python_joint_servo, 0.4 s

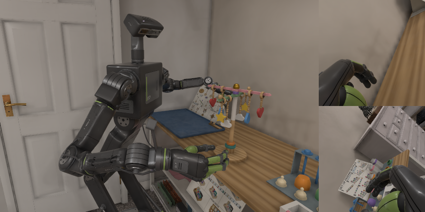R joints -16 39 31 115 93 -35 51, 460 -371 1101, 57 82 0, 82 -57 -8, 30, tips 15 24 125, 24 69 126, 6 69 125, -10 40 66, -22 39 59. L joints -29 64 40 94 87 -45 -24, 434 571 1001, 34 0 -94, -94 7 -34, 44, tips 15 -18 124, 23 -76 125, 6 -77 125, -10 -40 66, -22 -39 60. Torso joints 475. Base. Camera 510 -932 1383, -36 89 -27, 93 37 0
right.servo_j([-0.283, 0.676, 0.542, 2.000, 1.620, -0.603, 0.882])
right.gripper.move(0.030)
right.move_thumb(0.015, 0.024, 0.125)
right.move_index(0.024, 0.069, 0.126)
right.move_middle(0.006, 0.069, 0.125)
right.move_ring(-0.010, 0.040, 0.066)
right.move_little(-0.022, 0.039, 0.059)
left.servo_j([-0.501, 1.115, 0.691, 1.633, 1.512, -0.784, -0.424])
left.gripper.move(0.044)
left.move_thumb(0.015, -0.018, 0.124)
left.move_index(0.023, -0.076, 0.125)
left.move_middle(0.006, -0.077, 0.125)
left.move_ring(-0.010, -0.040, 0.066)
left.move_little(-0.022, -0.039, 0.060)
torso.move(0.475)
base.move(0.000, 0.000, 0.000)

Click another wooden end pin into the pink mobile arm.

right.servo_j([-0.283, 0.676, 0.542, 2.001, 1.618, -0.603, 0.883])
right.move_thumb(0.015, 0.025, 0.125)
right.move_index(0.024, 0.070, 0.125)
right.move_ring(-0.010, 0.040, 0.065)
right.move_little(-0.022, 0.039, 0.060)
left.servo_j([-0.702, 1.045, 0.782, 1.622, 1.360, -0.875, -0.503])
left.move_index(0.023, -0.077, 0.125)
left.move_middle(0.006, -0.076, 0.125)
left.move_ring(-0.010, -0.040, 0.067)
left.move_little(-0.021, -0.039, 0.060)
